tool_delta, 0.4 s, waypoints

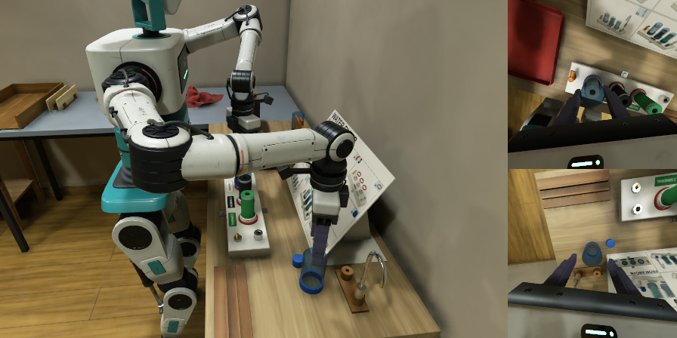R 142 517 521, -1 100 0, 15 0 99, 76. L -33 519 901, -1 100 0, 53 1 -85, 54. Base. Camera 648, 0 52 85, 100 0 0

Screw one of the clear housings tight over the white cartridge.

R500500500 L501500502500501601492 B500500500
